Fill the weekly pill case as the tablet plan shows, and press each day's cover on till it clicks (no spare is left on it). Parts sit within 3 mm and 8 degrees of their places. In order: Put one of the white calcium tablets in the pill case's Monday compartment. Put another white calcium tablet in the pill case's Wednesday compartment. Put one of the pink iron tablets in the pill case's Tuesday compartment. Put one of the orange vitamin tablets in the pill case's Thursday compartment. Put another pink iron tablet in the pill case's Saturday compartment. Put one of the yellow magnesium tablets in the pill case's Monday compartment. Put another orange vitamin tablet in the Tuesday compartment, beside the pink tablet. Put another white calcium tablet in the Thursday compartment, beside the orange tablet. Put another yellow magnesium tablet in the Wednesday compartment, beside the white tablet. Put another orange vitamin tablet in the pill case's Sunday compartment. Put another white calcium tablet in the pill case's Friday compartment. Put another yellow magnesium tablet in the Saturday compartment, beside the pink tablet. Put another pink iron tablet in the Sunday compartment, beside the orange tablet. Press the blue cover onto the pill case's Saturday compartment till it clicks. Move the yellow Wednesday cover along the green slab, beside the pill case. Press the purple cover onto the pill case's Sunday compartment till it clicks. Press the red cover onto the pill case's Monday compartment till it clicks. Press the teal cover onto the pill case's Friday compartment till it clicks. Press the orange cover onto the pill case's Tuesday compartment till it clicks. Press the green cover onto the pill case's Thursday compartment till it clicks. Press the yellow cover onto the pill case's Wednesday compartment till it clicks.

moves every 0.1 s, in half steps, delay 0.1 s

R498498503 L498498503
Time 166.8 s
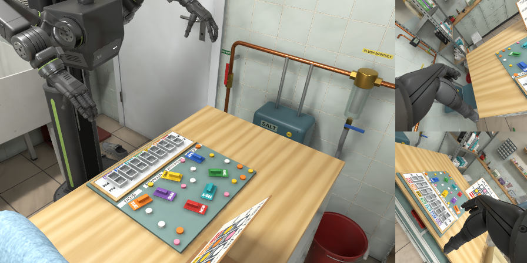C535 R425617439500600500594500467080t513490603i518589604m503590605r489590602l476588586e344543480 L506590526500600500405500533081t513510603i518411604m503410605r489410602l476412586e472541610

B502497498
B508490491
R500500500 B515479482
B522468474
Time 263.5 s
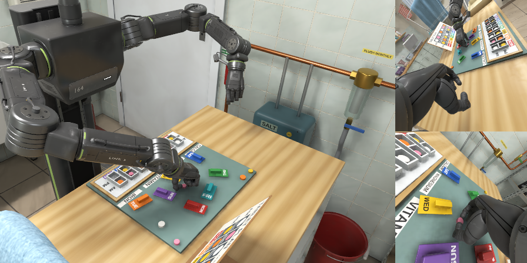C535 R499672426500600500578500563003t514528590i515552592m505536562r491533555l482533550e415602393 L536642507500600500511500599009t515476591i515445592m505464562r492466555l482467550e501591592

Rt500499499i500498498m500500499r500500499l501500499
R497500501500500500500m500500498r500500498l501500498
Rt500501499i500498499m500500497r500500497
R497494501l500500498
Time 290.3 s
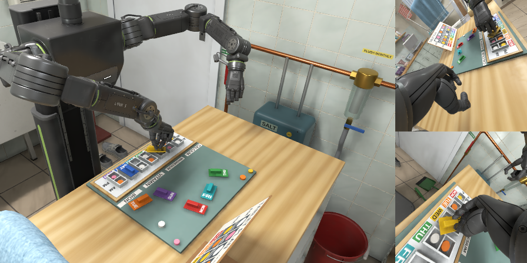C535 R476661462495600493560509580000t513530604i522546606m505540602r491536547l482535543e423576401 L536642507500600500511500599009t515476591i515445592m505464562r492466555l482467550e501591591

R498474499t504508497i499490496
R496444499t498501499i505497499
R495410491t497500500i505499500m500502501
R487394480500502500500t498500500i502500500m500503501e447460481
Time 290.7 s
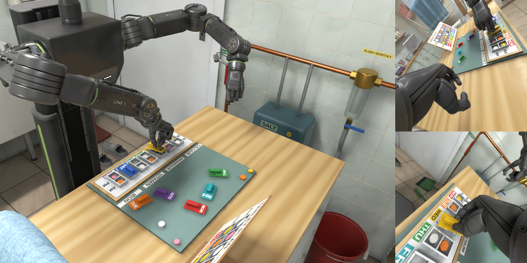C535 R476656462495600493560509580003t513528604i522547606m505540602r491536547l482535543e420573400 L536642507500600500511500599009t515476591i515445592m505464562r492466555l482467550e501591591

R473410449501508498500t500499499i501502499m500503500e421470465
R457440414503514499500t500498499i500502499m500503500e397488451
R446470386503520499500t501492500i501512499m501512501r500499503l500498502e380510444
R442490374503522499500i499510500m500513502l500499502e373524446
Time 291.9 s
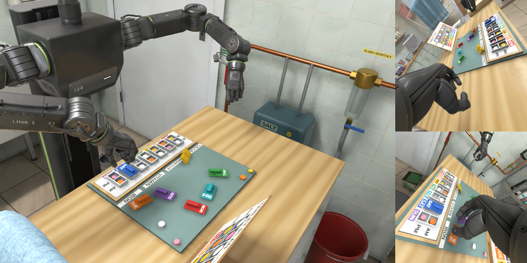C535 R454642412498600498581503559023t513521605i520558605m505557605r491534555l481534548e364584385 L536642507500600500511500599009t515476591i515445592m505464562r492466555l482467550e501591591

R440502369501522498500r500499501
R439502371501522498500l500500501
R441500376501520498500
R445500384501520498500
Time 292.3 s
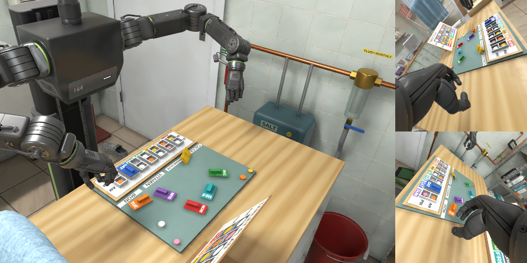C535 R444642391499600500587501549023t513521605i520558605m505557605r491534556l482533549e352589387 L536642507500600500511500599009t515476591i515445592m505464562r492466555l482467550e501591591

R456500405500516500500
R466502428498512499500
R478502457498508499500l501499500
hold
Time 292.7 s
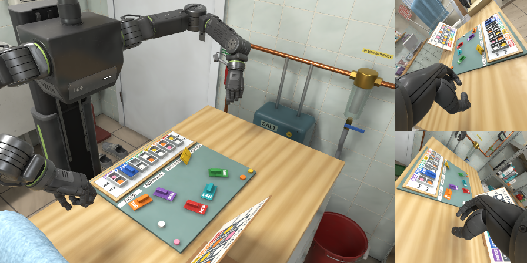C535 R438642376500600500591500541023t513521605i520558605m505557605r491533556l482533550e348592389 L536642506500600500511500599009t515476591i515445592m505464562r492466555l482467550e501591591

hold
R498498499
hold
hold
hold
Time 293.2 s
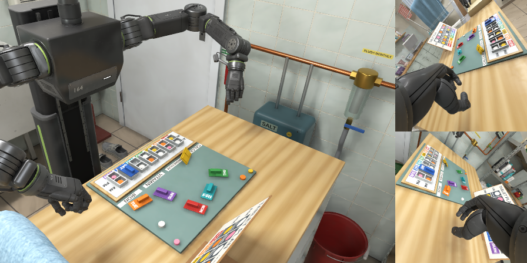C535 R437642374500600500592500540023t513521605i520558605m505557605r491533556l482533550e348592389 L536642506500600500511500599009t515476591i515445592m505464562r492466555l482467550e501591591

R514504514499522502500
R529510529499544502500
R545514544500564500500
R552514553500574500500
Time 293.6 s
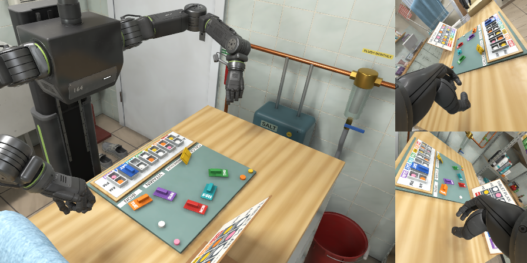C535 R441644377498600500598502522023t513521605i520558605m505557605r491533556l482533550e348592389 L536642506500600500511500599009t515476591i515445592m505464562r492466555l482467550e501591591

R555514556499578497500
R555514556499580497500
R556514554500580496500
R557514552500580496500
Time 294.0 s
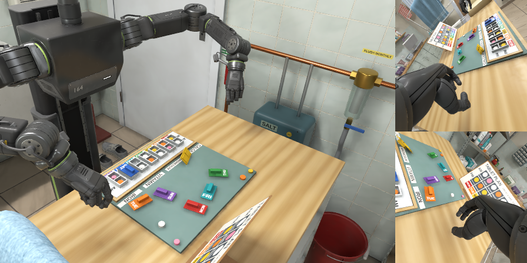C535 R450647386498600500598502479023t513521605i520558605m505557605r491533556l482533550e354590387 L536642506500600500511500599009t515476591i515445592m505464562r492466555l482467550e501591591

R559514553500580496500
R559514553500582496500
R559514553499582497500e640474489
R557514552499582497500e651470499
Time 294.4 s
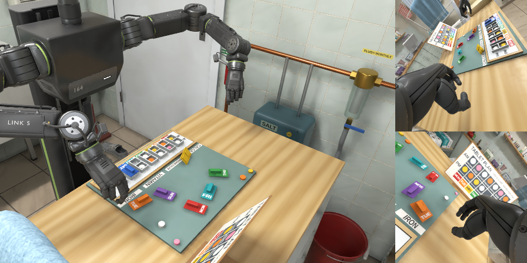C535 R459649395499600501579501438023t513521605i520558605m505557605r491533556l482533550e371586384 L536642506500600500511500599009t515476591i515445592m505464562r492466555l482467550e501591591

R556514554499580497500e665454518
R556516554499580497500e672444538
R554514554498582499500e675436558
R555514552498582499500e668440575
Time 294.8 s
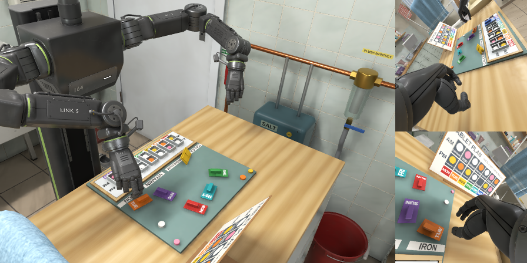C535 R469652403499600501544501410023t513521605i520558605m505557605r491533556l482533550e398578388 L536642507500600500511500599009t515476591i515445592m505464562r492466555l482467550e501591591

R555514552498582499500e660448591
R555514552498580499500e648456604
R553518551498580499500e635468611
R551520550498578499500e619484612
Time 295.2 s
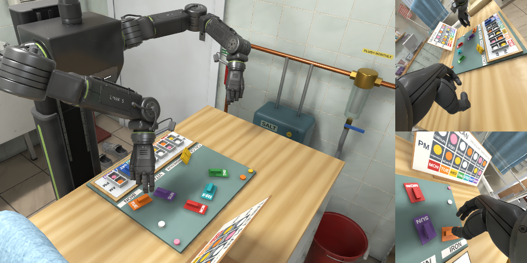C535 R478655411499600501500501400023t513521605i520558605m505557605r491533556l482533550e423570403 L536642507500600500511500599009t515476591i515445592m505464562r492466555l482467550e501590591

R543526543498570499500e599504599
R532530532498556499500e571516575
R517524517501536498500e544518545
R505514509501518498500
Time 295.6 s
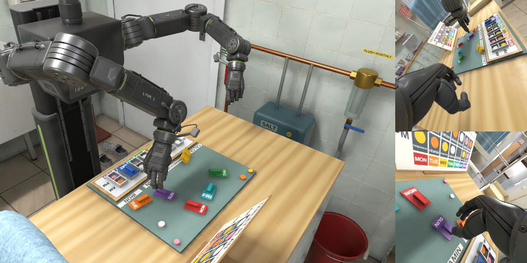C535 R484660417499600500466500406023t513521605i520558605m505557605r491533556l482533550e436571417 L536642507500600500511500599009t515476591i515445592m505464562r492466555l482467550e501591591

R499504502
hold
hold
hold
hold
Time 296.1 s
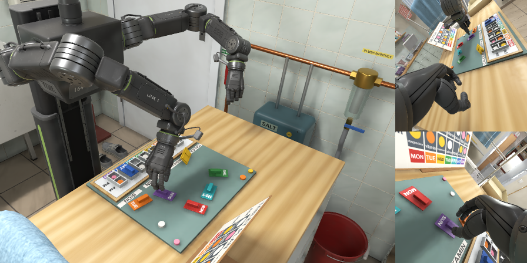C535 R485661418500600500463500407023t513521605i520558605m505557605r491533556l482533550e437571418 L536642507500600500511500599009t515476591i515445592m505464562r492466555l482467550e501590591

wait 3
R496498499
hold
hold
R496506500
R497516501
R497528501
R497534501
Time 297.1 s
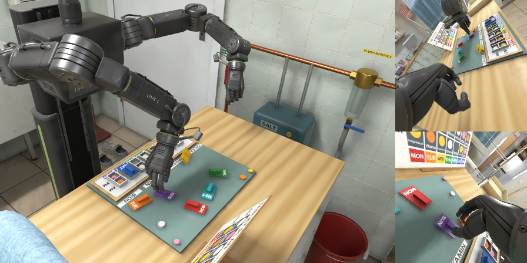C535 R484662418500600500463500407023t513521605i520558605m505557605r491533556l482533550e438573418 L536642507500600500511500599009t515476591i515445592m505464562r492466555l482467550e501590591

R497532501
R498526499
R498516499
R496508499
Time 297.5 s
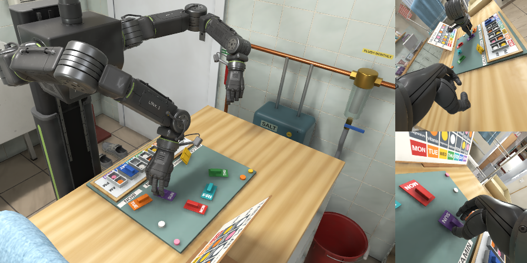C535 R485667418500600500463500407023t513521605i520558605m505557605r491533556l482533550e439576418 L536642507500600500511500599009t515476591i515445592m505464562r492466555l482467550e501590591

hold
hold
hold
Rt500503500i500497500m500498500
R497500501500498500500t500505500i500495500m500496500
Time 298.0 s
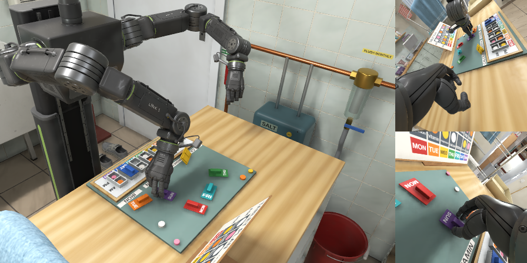C535 R484668418500600500463500407022t513522605i520557605m505556605r491533556l482533550e439577418 L536642507500600500511500599009t515476591i515445592m505464562r492466555l482467550e501590591

Rt500505500i500495500m500496500
Rt500505500i500495500m500496500
Rt500504500i500495500m500496500
Rt500504500i500495500m500496500
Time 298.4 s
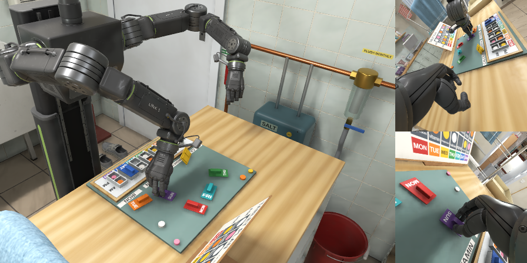C535 R484668418500600500464500407011t513528605i520551606m505551605r491533556l482533550e439577418 L536642507500600500511500599009t515476591i515445592m505464562r492466555l482467550e501590591

Rt500501500i500494500m500495500
Rt500504499i500498499m500499499
Rt501511496i499495498m499497498r500500498l500501499
R498494499t502519493i498493497m499494497l500500498
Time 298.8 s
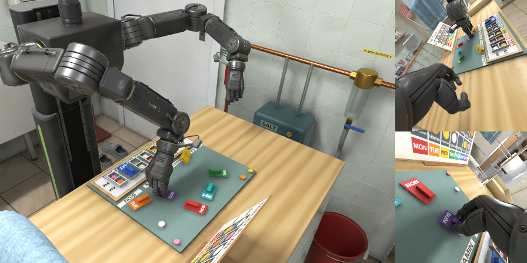C535 R484668418500600500464500407008t512528605i520549606m505550605r491533556l482533549e439577418 L536642507500600500511500599009t515476591i515445592m505464562r492466555l482467550e501590591

R498470499t502519493i498492497m499493497r500500497
R496446500500496500500i498490496m500492496l501500498
R488438502500478500500r500500497l501501498e476448495
R479444505500456500500e466440489
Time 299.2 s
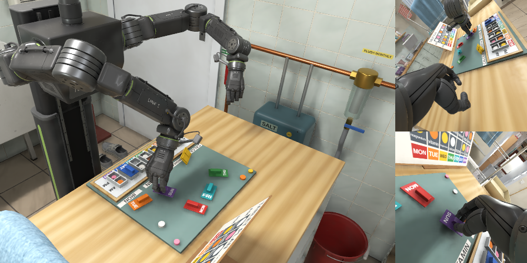C535 R484662418500600500467500406007t512530604i520549605m505550605r492533552l483533547e437572417 L536642507500600500511500599009t515476591i515445592m505464562r492466555l482467550e501590591

R472460506500436500500r500500498l500500498e459442484
R467474508500424500500r500500498l500500498e453448477
R462486509502420501500e446468462
R462490509502418501500r500501498l500501498e440482451
